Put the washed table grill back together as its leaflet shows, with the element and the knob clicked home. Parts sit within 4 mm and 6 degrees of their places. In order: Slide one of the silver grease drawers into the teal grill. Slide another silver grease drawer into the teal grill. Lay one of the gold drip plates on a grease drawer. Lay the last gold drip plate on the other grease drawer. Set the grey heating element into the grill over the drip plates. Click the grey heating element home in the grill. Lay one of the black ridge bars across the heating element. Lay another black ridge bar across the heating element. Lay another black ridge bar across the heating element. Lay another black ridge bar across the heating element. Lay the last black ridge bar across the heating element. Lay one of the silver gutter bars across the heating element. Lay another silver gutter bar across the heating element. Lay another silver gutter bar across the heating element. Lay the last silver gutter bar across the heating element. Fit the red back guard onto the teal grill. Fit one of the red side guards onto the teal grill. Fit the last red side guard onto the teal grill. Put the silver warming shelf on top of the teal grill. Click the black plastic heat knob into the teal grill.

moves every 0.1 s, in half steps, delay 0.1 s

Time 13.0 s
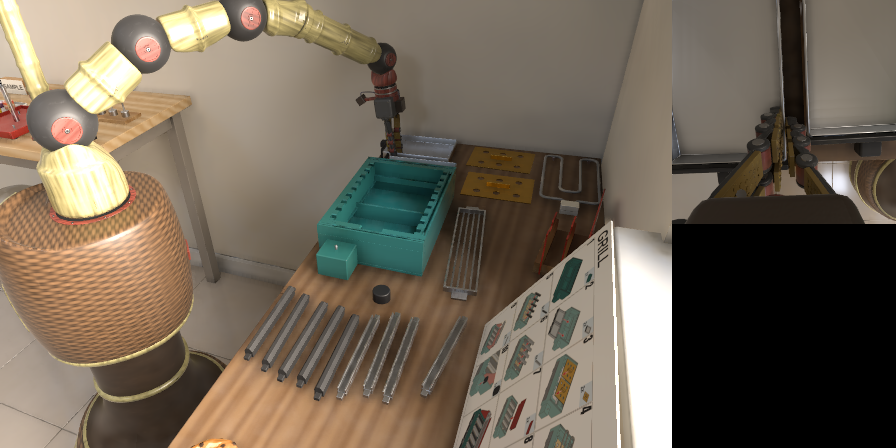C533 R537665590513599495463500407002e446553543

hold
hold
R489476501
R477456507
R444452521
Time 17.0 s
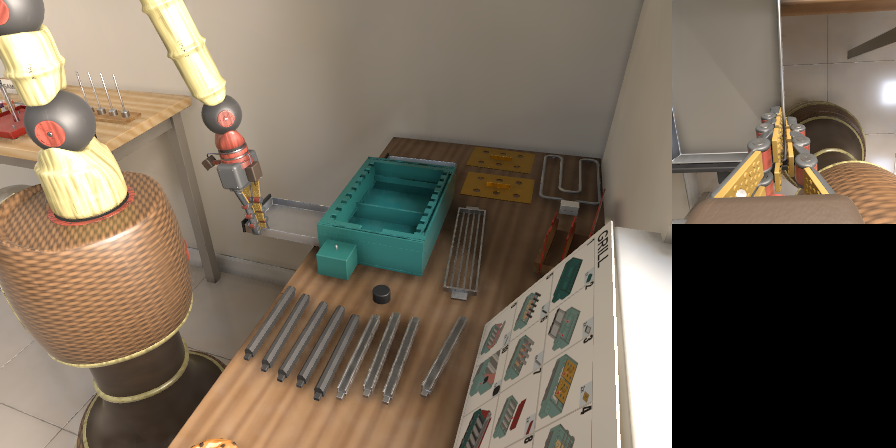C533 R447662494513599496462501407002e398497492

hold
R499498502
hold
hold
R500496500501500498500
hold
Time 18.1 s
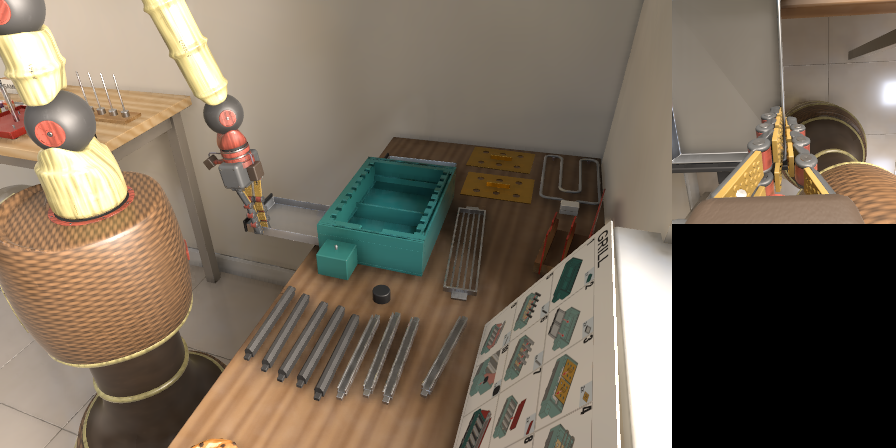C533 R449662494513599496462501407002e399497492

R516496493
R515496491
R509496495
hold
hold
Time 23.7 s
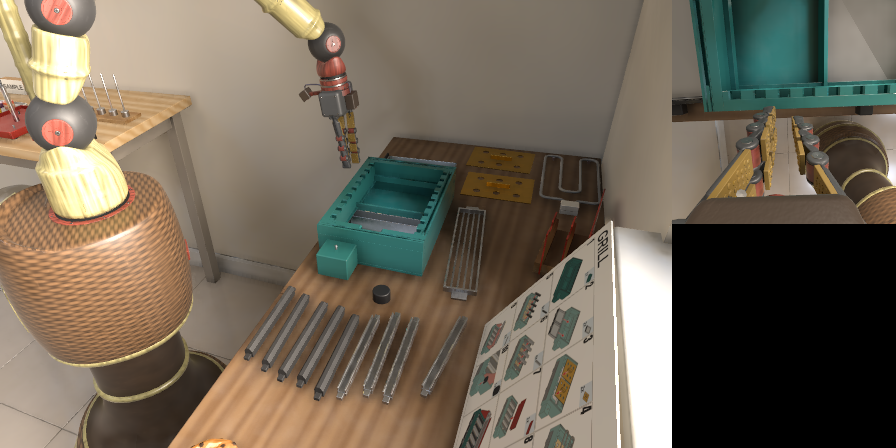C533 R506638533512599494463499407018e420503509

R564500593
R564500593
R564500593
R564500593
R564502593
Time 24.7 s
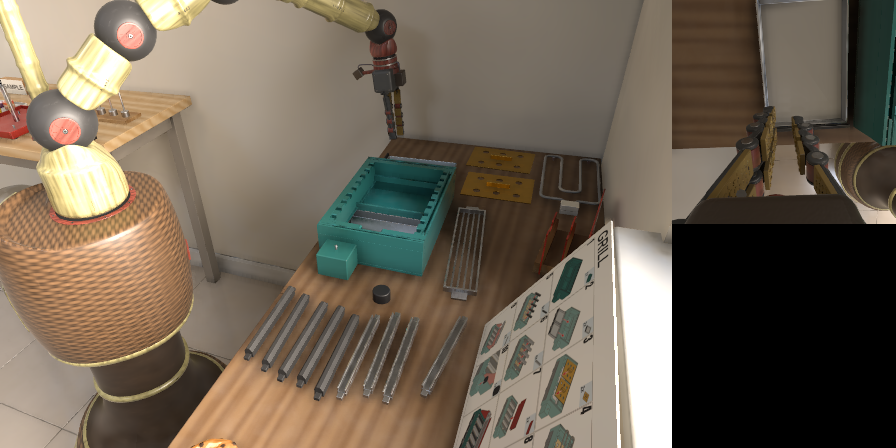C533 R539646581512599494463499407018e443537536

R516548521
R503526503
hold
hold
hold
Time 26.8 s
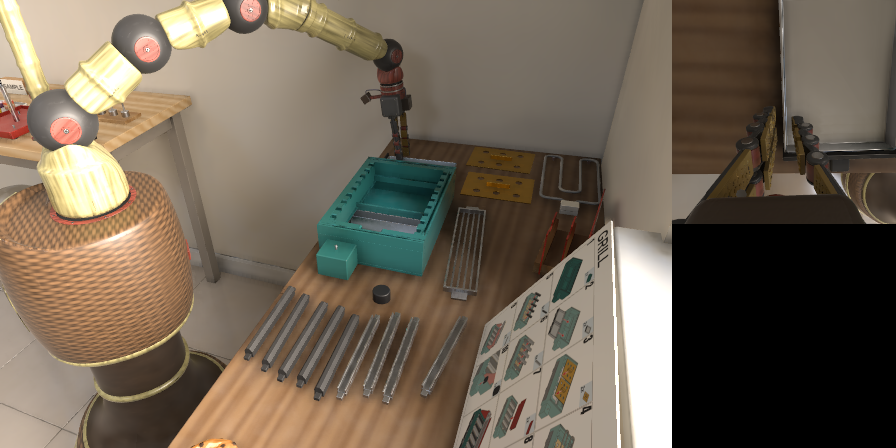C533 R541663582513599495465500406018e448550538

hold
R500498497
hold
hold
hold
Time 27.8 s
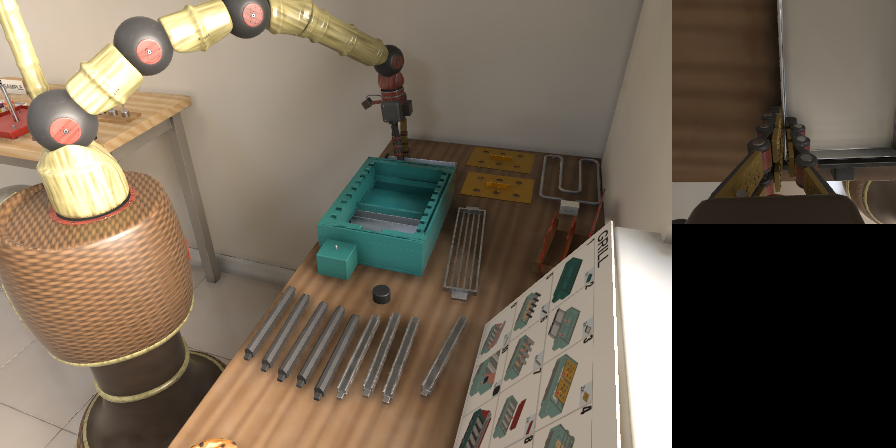C533 R540663582513599496465500406002e447547538

R416468530
R396484539
R395492541
R393496539499502502500
R393496539
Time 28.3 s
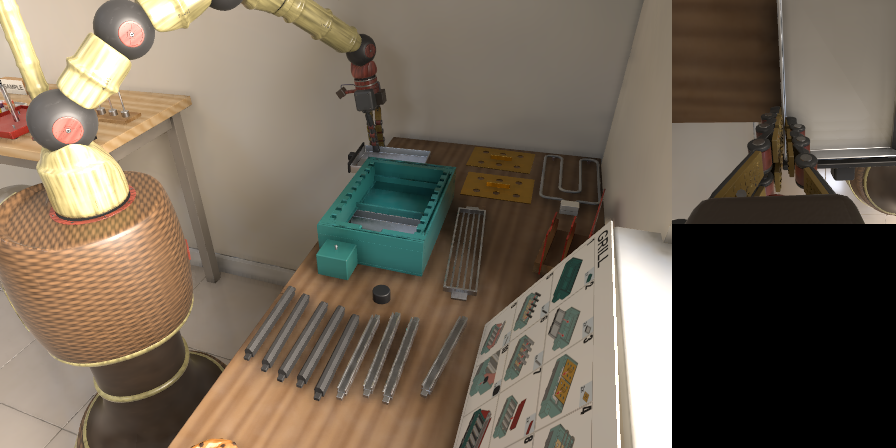C533 R518658591514599496465501406002e434533543

R392494541
R393494537
R396494521499502502500
R402498497
R414500456
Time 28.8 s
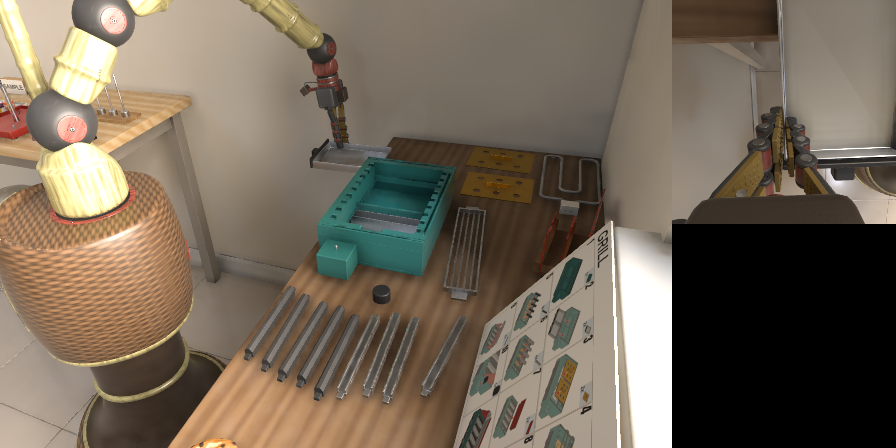C533 R492658599513599495464500407002e420523546

R431500420
R444500398499502502500
R452502391
R456504392
R459504395
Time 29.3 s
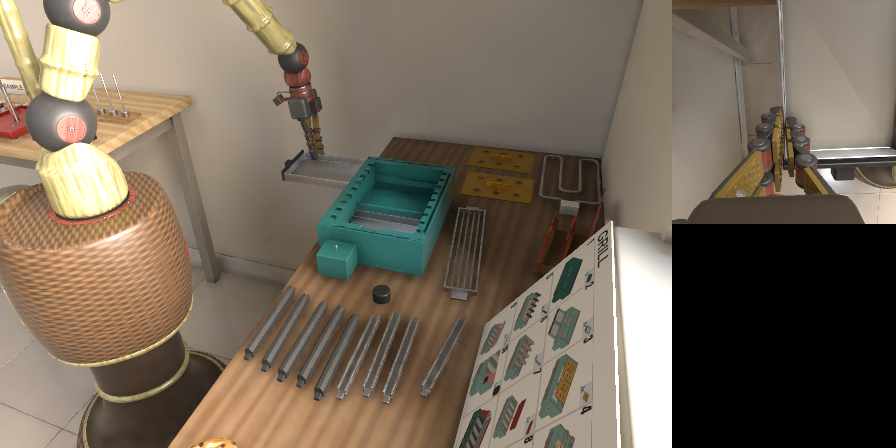C533 R476660578513599496463501407002e413512534

R472500408
R485500423
R504498451
R510500475
R510496490
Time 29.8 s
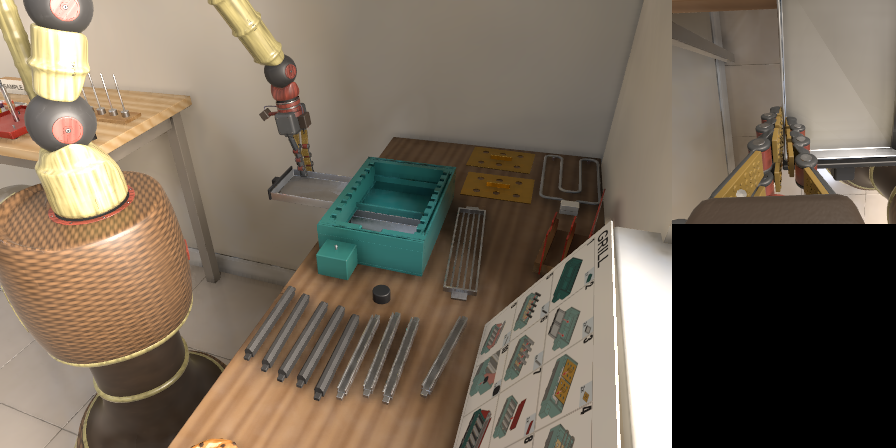C533 R472661560513599495463500407002e412508527

hold
hold
hold
hold
R504496498
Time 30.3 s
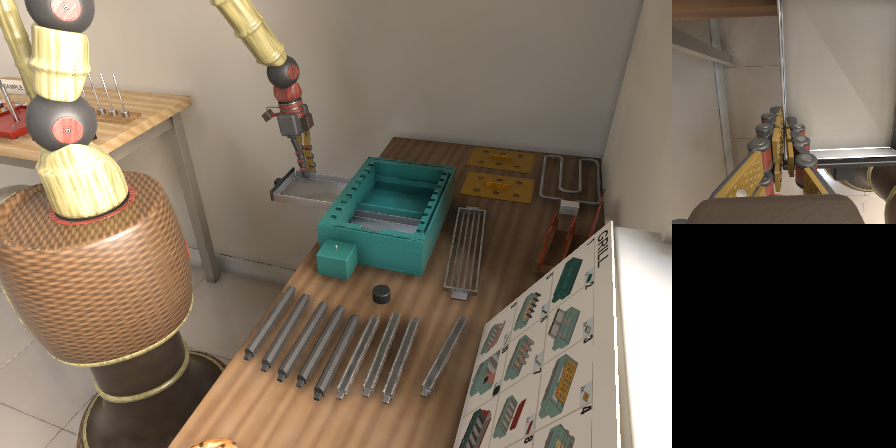C533 R473661559512599495463500407002e412508526

R508498499500502500500
R514496496
R516496493
R518496491
R516496490
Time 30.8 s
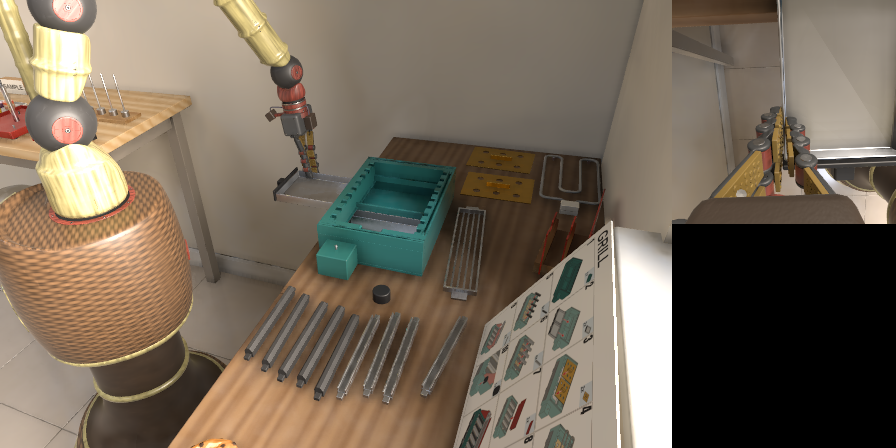C533 R476661559512599495462500407002e414509526

R512494492498500499500
hold
hold
hold
R498496499
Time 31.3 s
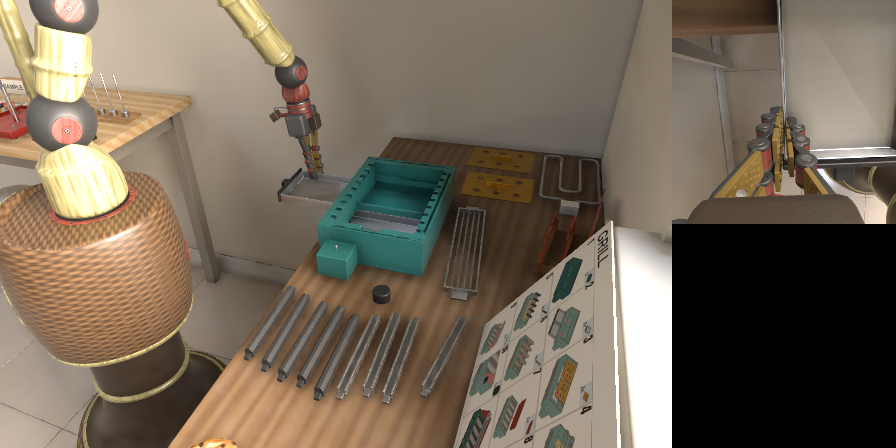C533 R478661558513599495462500407002e415510526

hold
R498496499
R498496499
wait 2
R519496490
R544496481
R572496468
R586498461
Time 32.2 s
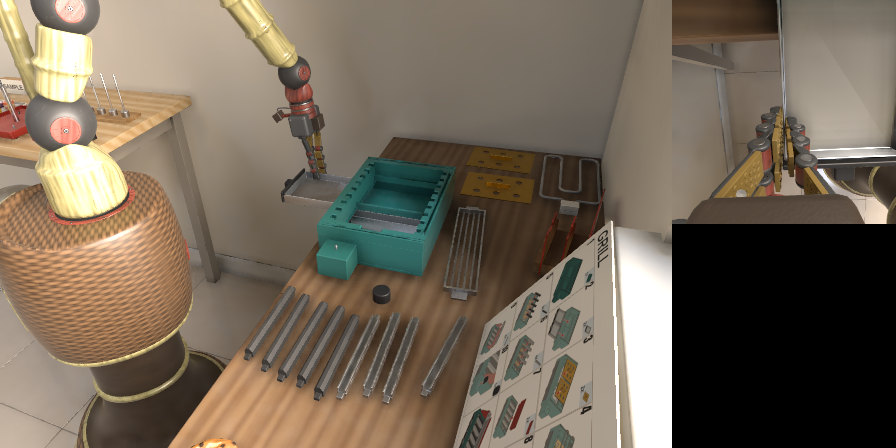C533 R484661556512599495462500407002e419512524

R592496459
R588496461
R571496467
R547496477498500499510
R523496488498500499508
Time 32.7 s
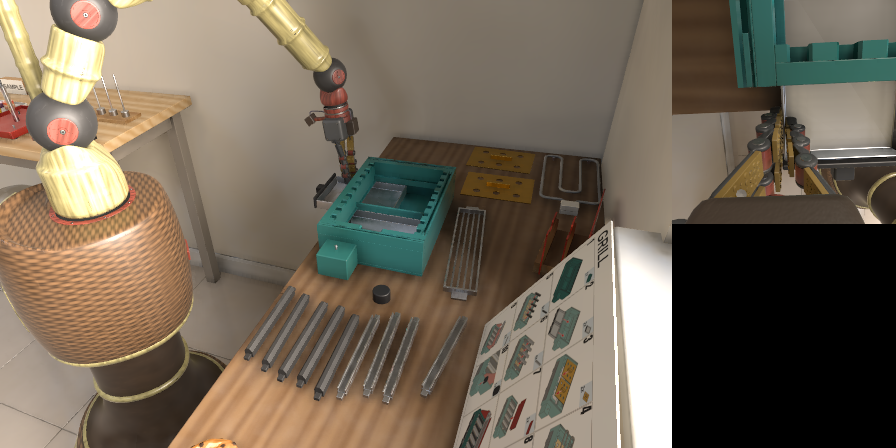C533 R505662547512599495462500407002e430518520

R507496495
hold
hold
hold
hold
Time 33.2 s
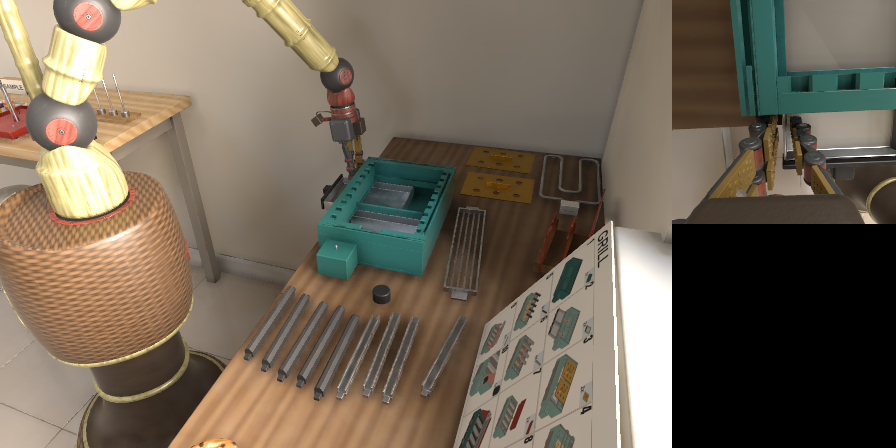C533 R507662547512599494462499407014e430518520

hold
R498474499
R491452495
R463446488
R429464476
R403482467
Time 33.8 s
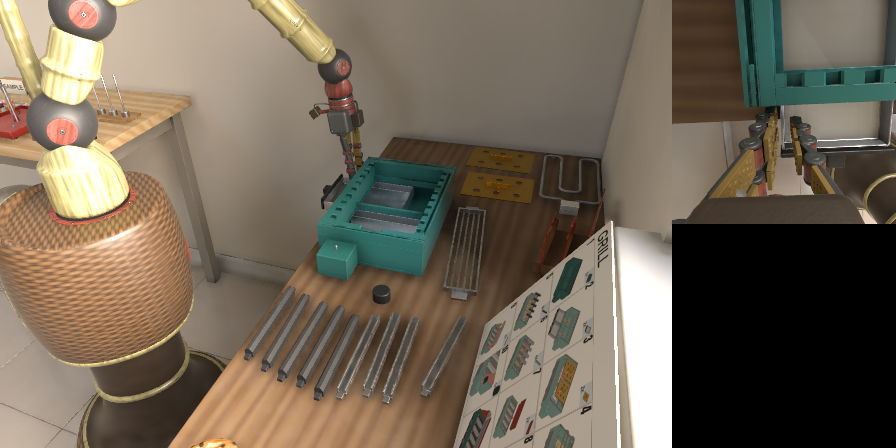C533 R502654545512599494462499407014e423511518

R393494464
R394506465
R407514468500500500500
R446534477
R489544486
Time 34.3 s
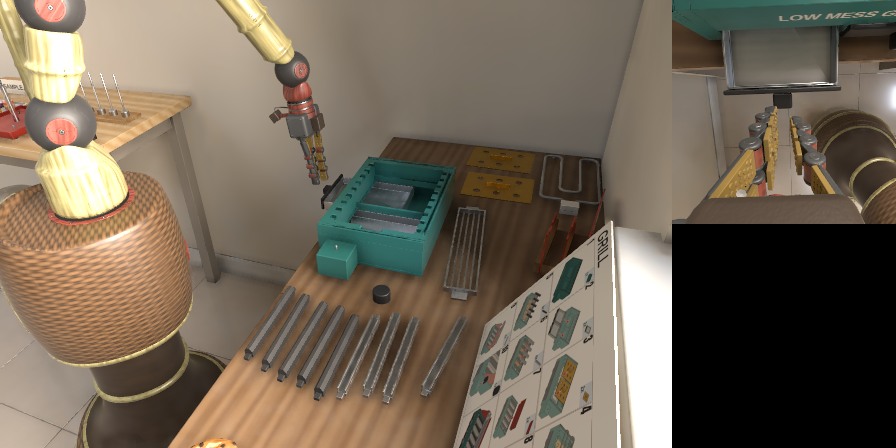C533 R478655538514599495462500407014e412504514

R530536483
R553514476
R565496471
R564494469501498498500
R553496476
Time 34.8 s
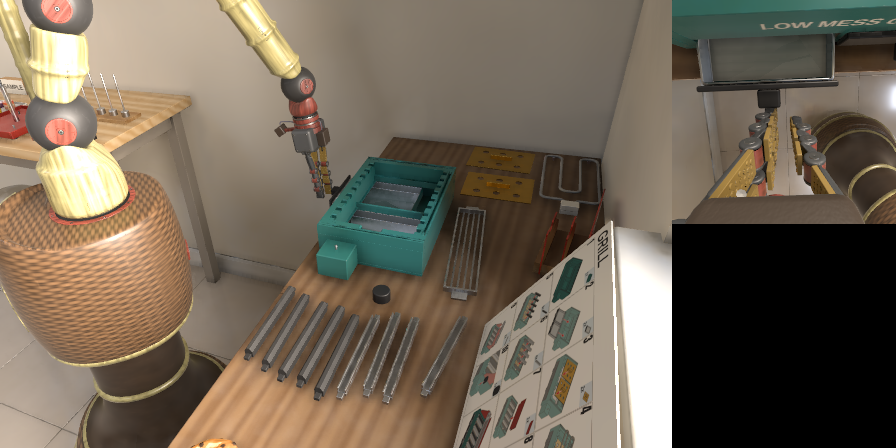C533 R488661533512599494462500407014e421509512

R538496482
R519496492
R507496495
hold
hold
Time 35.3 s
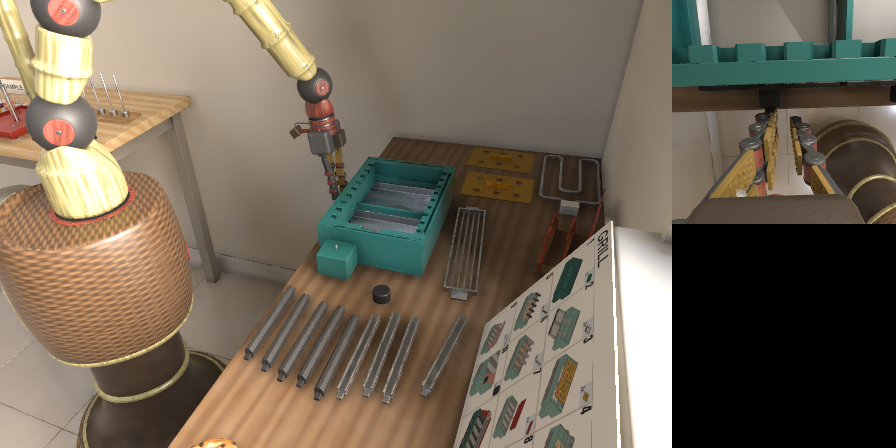C533 R494661530513599495463500407014e423511511

R500476497
R500452497500500500516
R505420494
R509402486502502501500
R521406468502502504500
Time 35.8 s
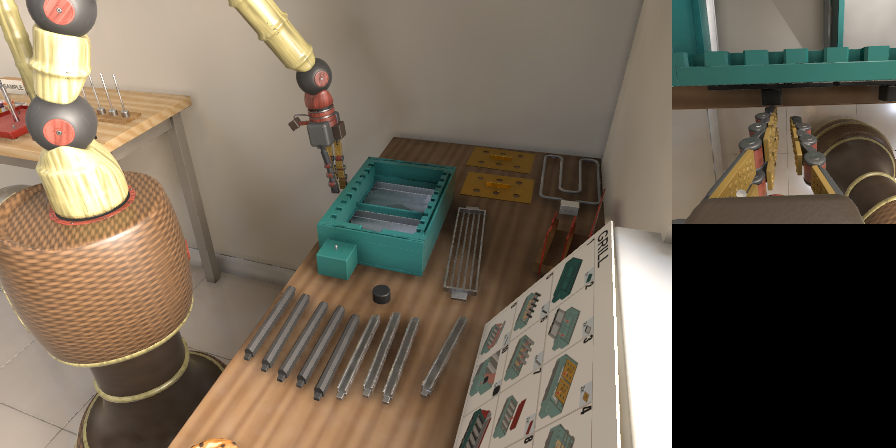C533 R495651529513599495463500407014e417504508

R534426448502500507500
R552456429504500508500
R560480417504500508500
R565492411502500510500
R563494410502500510500
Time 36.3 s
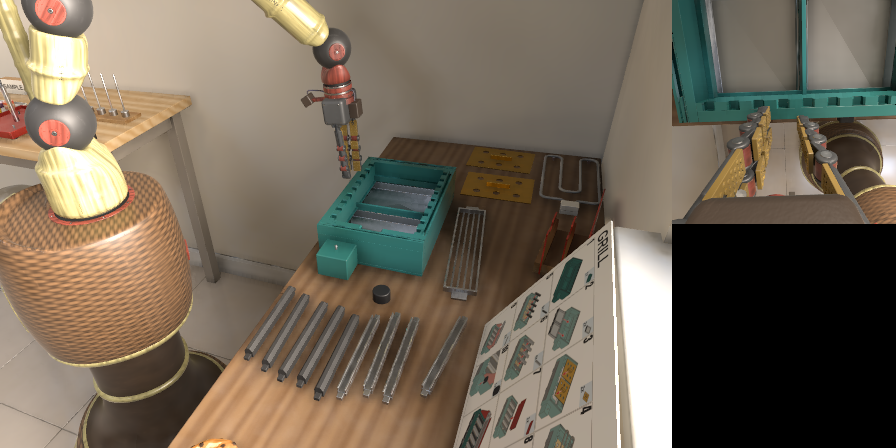C533 R506638514507600498463500407030e422504499

R563492410502500507500
R558492413503500505500
R551492428502500504500
R536494447
R520496472
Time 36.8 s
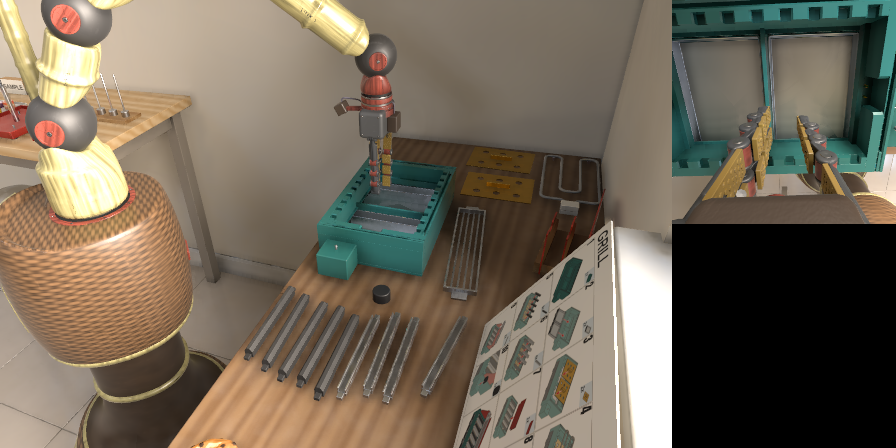C533 R521637493500600501463501407030e433511490

hold
hold
hold
hold
hold
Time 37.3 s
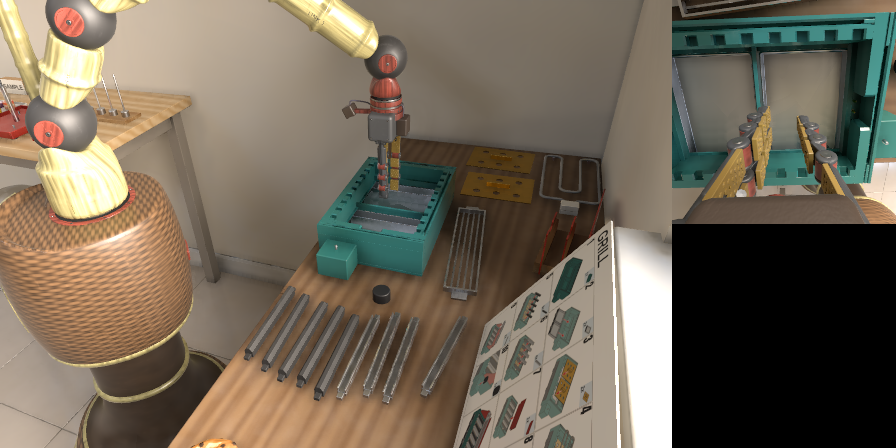C533 R523637491500600500463500407030e434512489

hold
R497496503
hold
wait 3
B502500500
B505501500
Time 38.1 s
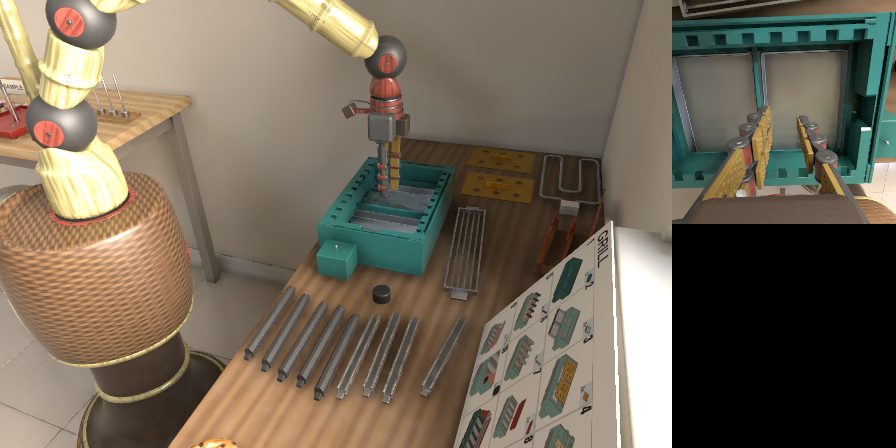C533 R523637491500600500463500407030e434511489

B509502500
R497498503 B514503500
B518504500
B521504501
B524505501
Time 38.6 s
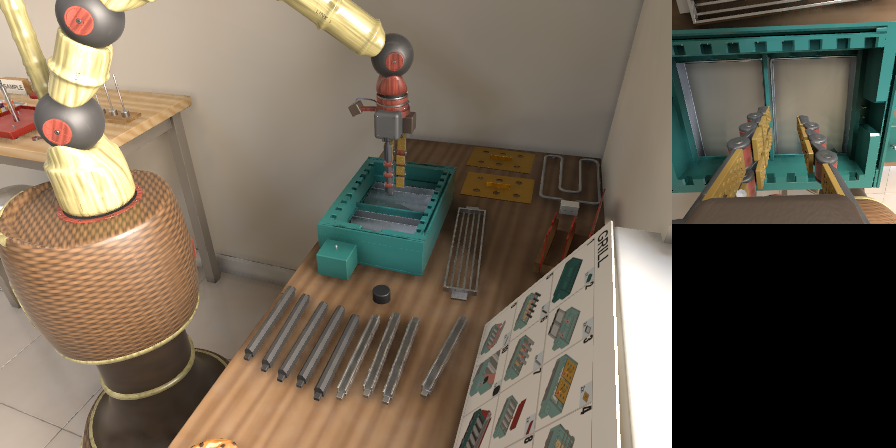C533 R528637495500600500463500407030e440512494

B528506500
B531507500
B534507500
B537507501
B539507501
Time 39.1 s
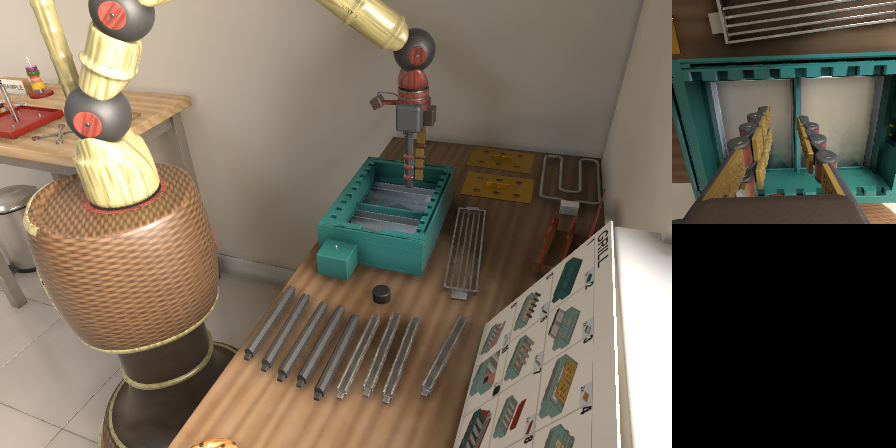C533 R541637504500600500463500407030e454512503

B540508501
B541508500
B543509500
B543509501
B544509501
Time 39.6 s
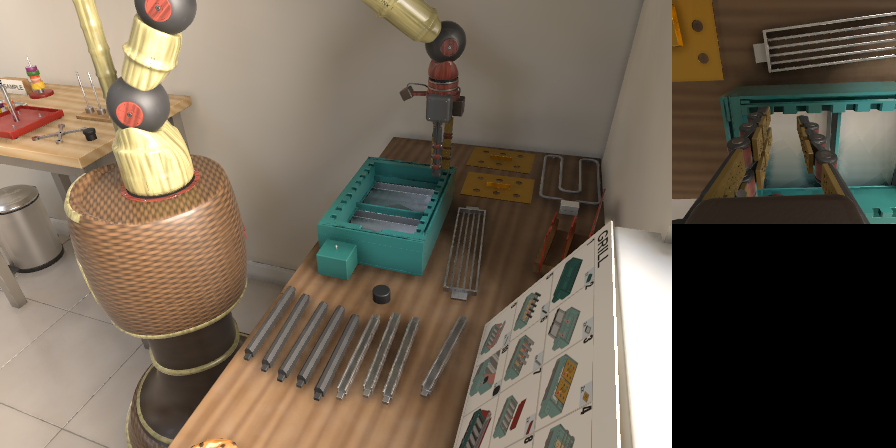C533 R559637515500600500463500407030e472511514

B543509501
B543509500
B542508500
B541508500
B539508501
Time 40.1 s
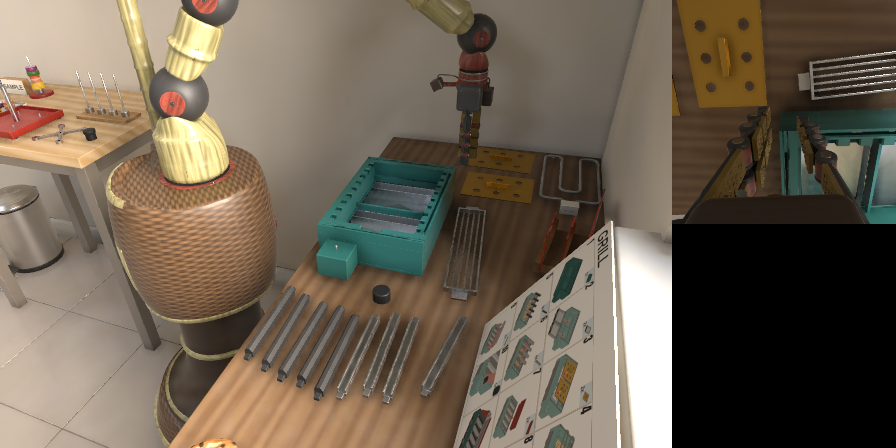C533 R578637527500600500463500407030e490511526

B536507501
B534507501
B531506500
B529506500
B525505500
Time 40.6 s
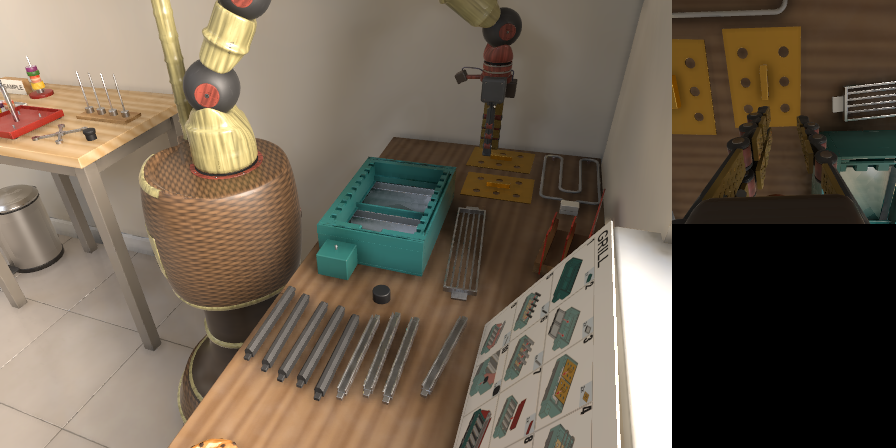C533 R593637537500600500464500407030e504511535

B522505501
B518504500
B515503500
B510502500
B506501500
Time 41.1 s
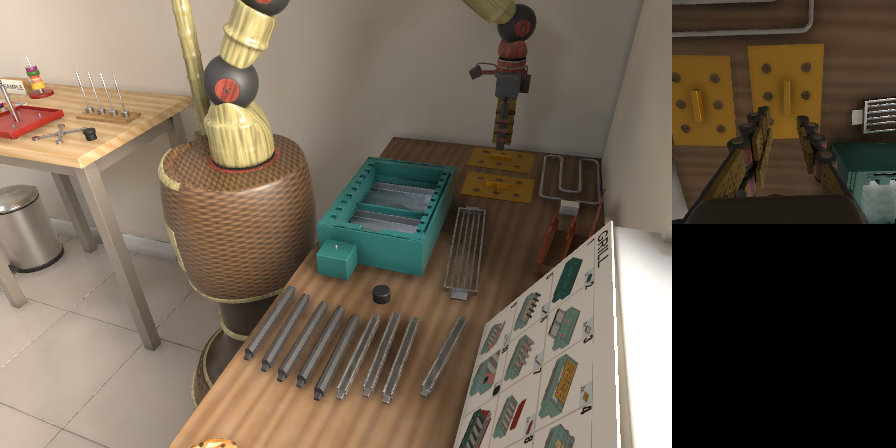C533 R601637543500600500464500407030e512511540

hold
hold
hold
hold
hold
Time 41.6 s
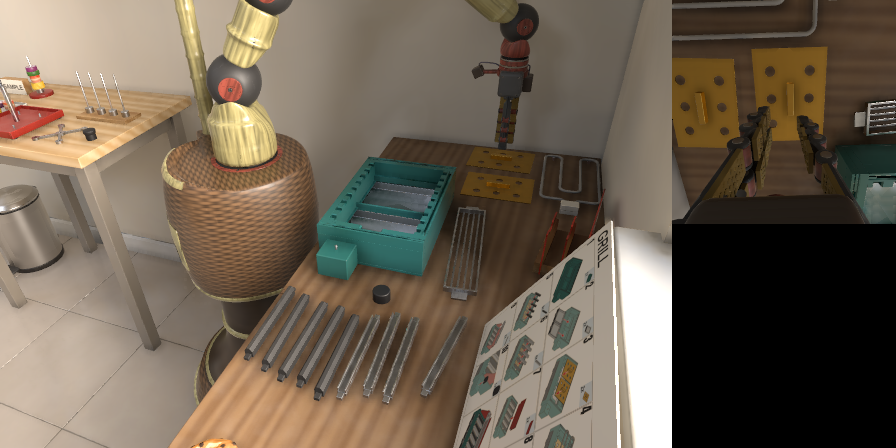C533 R602637543500600500464500407030e512511541

R498518496
R496542489
R494570485500502500500
R496580486500502500500
R495574493
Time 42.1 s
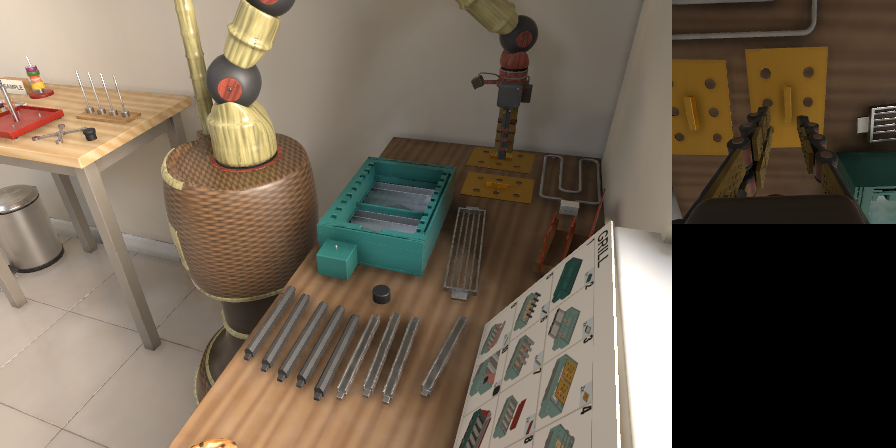C533 R601647541500600500463500407030e517517540

R497554497
R497524500
hold
hold
hold
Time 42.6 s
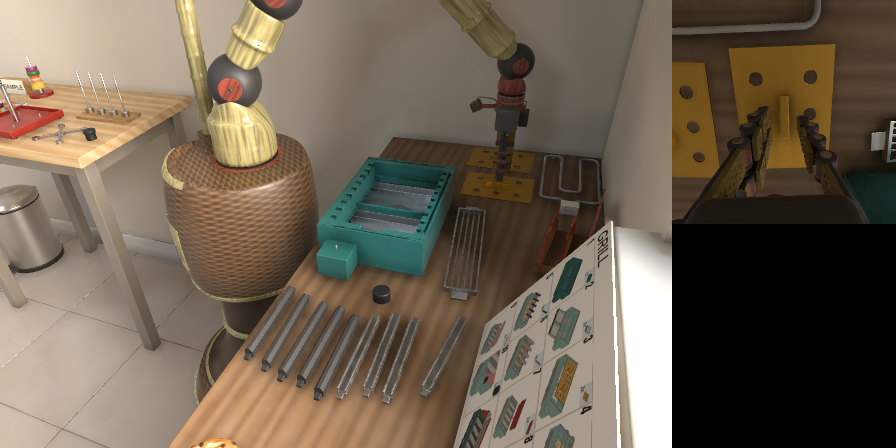C533 R601657541500600500463500407030e520521540

hold
R497514500
R496530499
R494538501
R499530502500500500470
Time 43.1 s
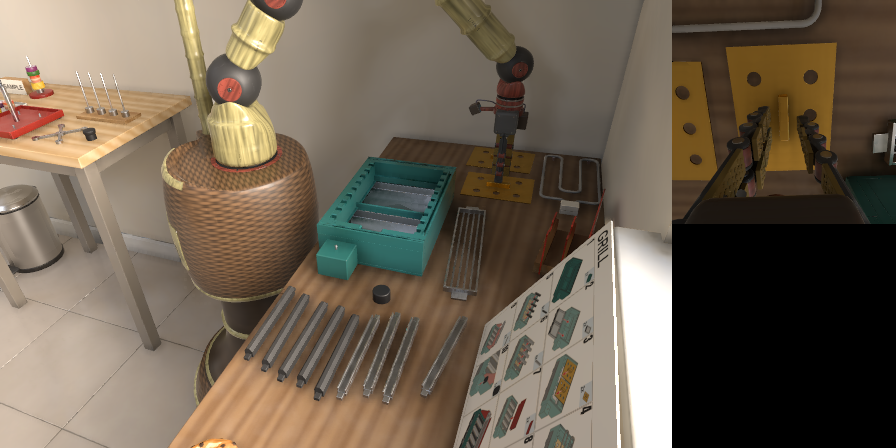C533 R601662540500600500463500407030e522524539

R497516500
R497506500
hold
hold
hold
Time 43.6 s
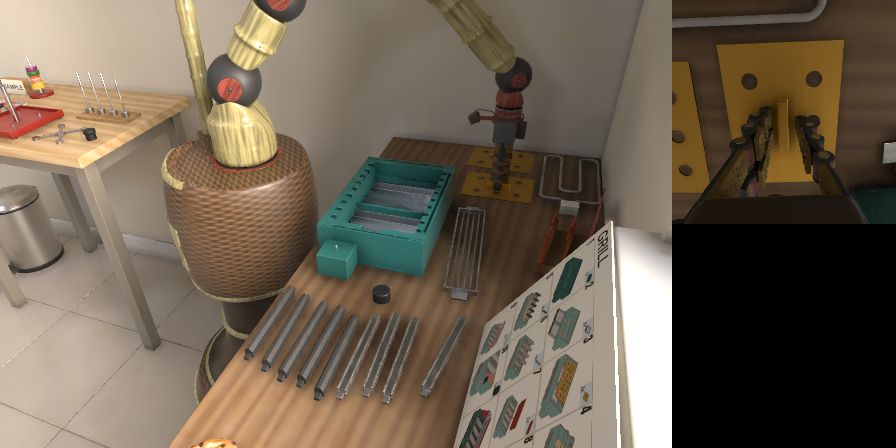C533 R601666540500600500463500407020e523525539

hold
hold
hold
hold
R497470500
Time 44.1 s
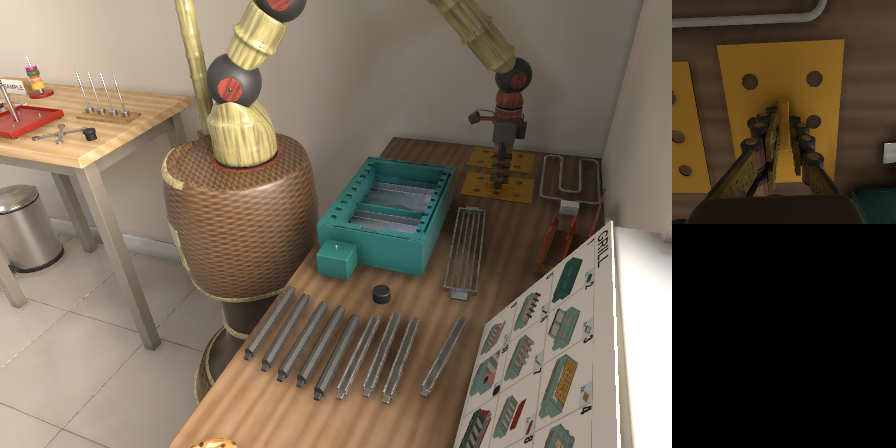C533 R601666540500600500463500407011e523525540

R496442499
R494406498
R485392493
R479384485
R463390475
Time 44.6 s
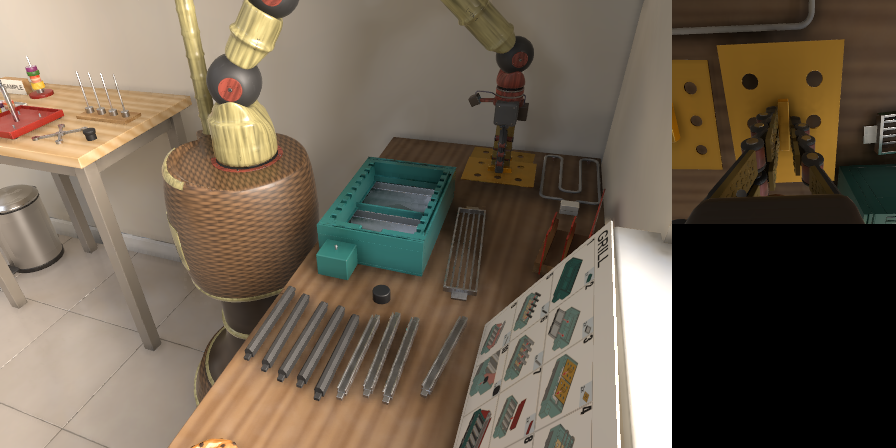C533 R599648539500600500463500407011e513513539

R447408464
R430430453
R416462442
R408484436
R402500433
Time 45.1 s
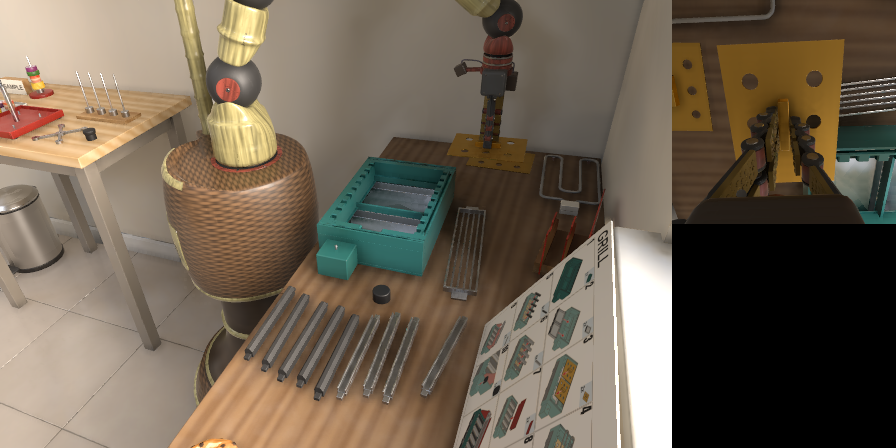C533 R584631528501600500463501407011e496500533

R402504433
R402502433
R401504435
R401502435
R402504433
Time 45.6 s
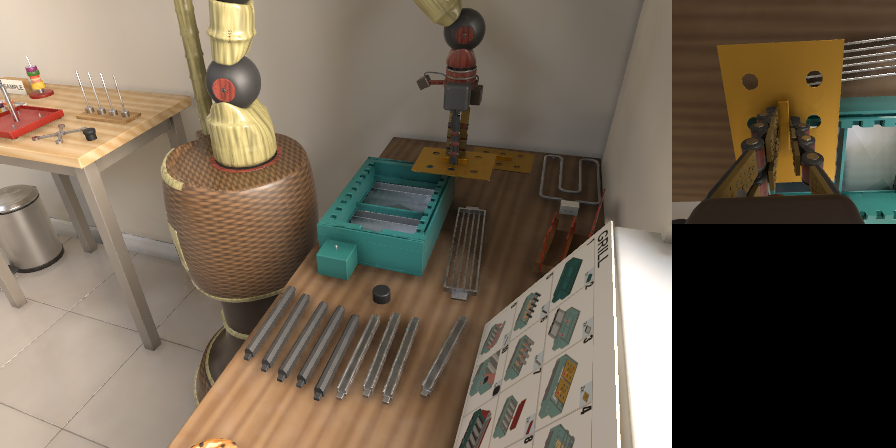C533 R560632511500600501463501407011e481493527

R404502435
R404504435
R402504433
R402504433
R405504436
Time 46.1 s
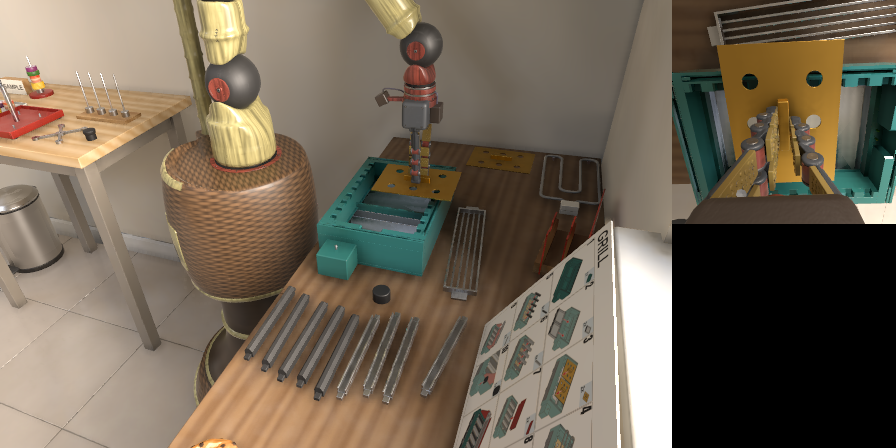C533 R536634494500600501463501407011e468489523

R413510442
R440522459
R468532479
R489524494
hold
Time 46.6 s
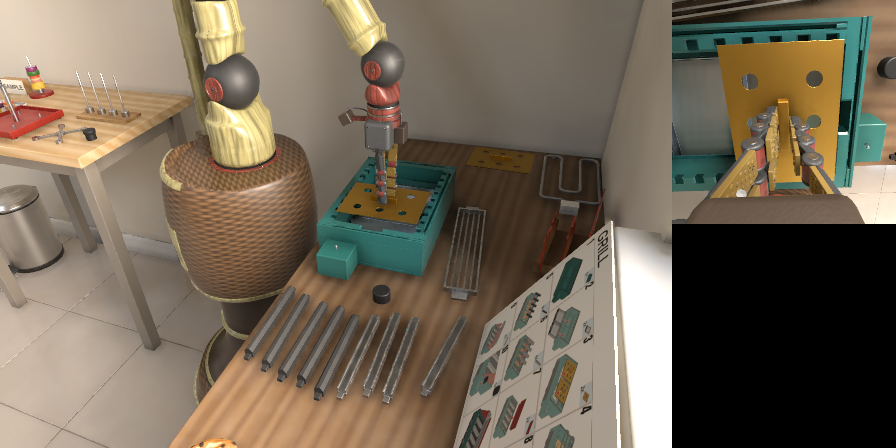C533 R521640483500600500463500407011e466490519

R499496502
hold
hold
R496500505
R494504508
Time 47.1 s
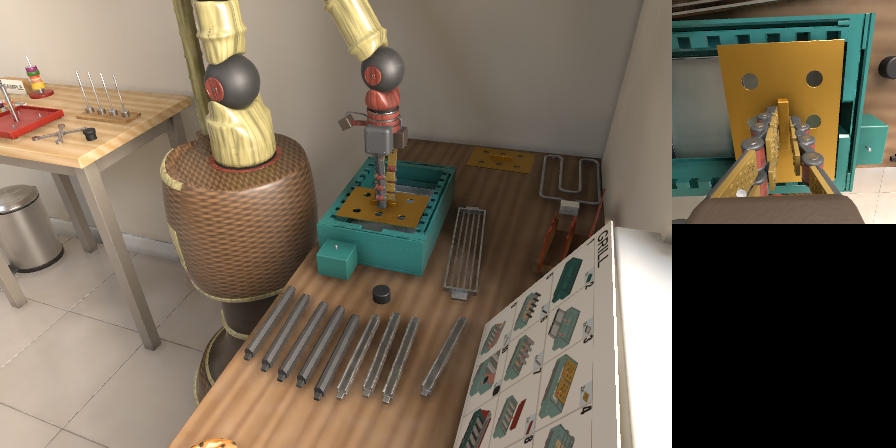C533 R521641483500600500463500407011e466490519

R494508508
R496514505
R497524503
R499532502
R499540502
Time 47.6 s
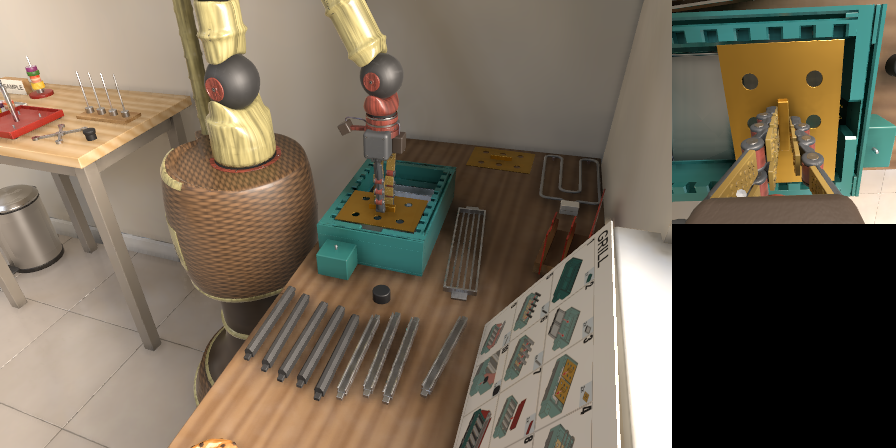C533 R520646484499600500463500407011e469493517

R496542502
R496536502
R497526500501502498510
R496514502
R497502500
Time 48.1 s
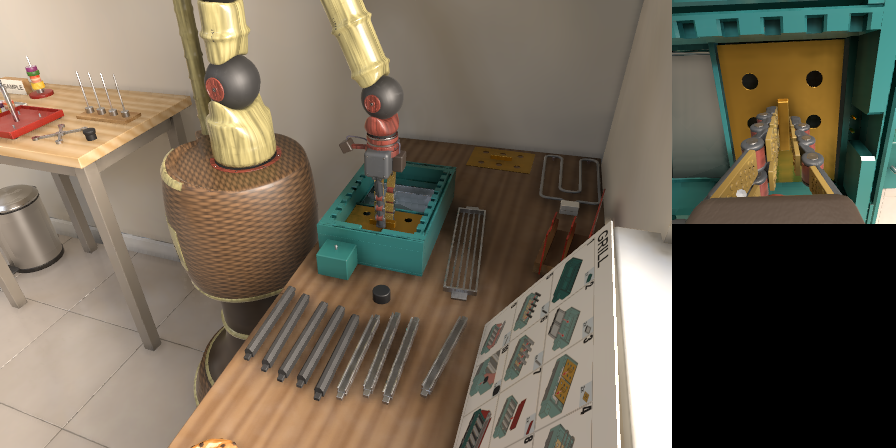C533 R520655484500600501462501407011e475497514

hold
hold
hold
hold
hold
R499472502
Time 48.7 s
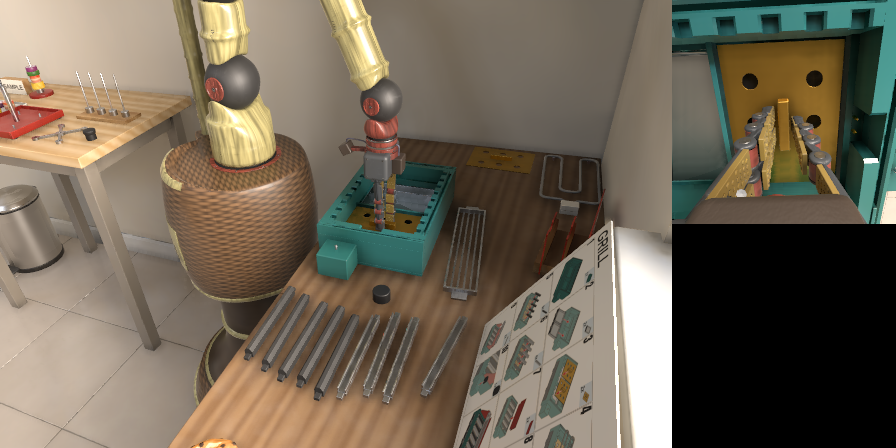C533 R520655484500600501462501407021e475497513

R503446505500498500509
R521424522
R537424543500500500500
R560438562
R573460575
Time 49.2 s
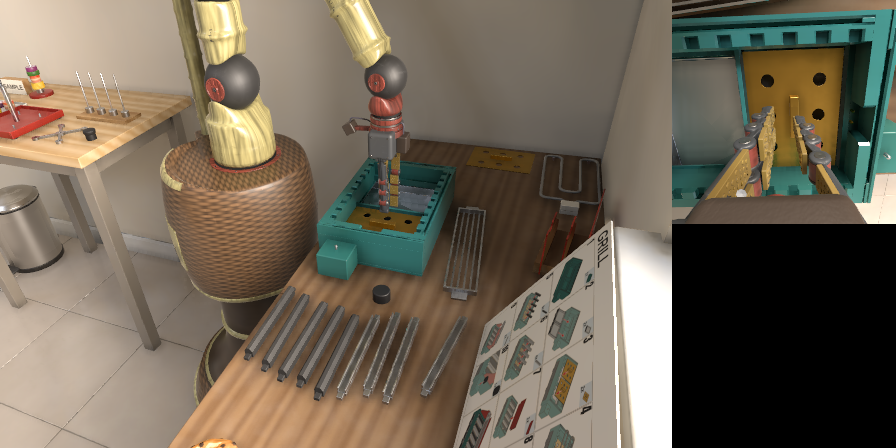C533 R525641490500600500462500407025e468490522

R580480583
R581490584
R580496586501502498500
R580500586
R580502586501502498500
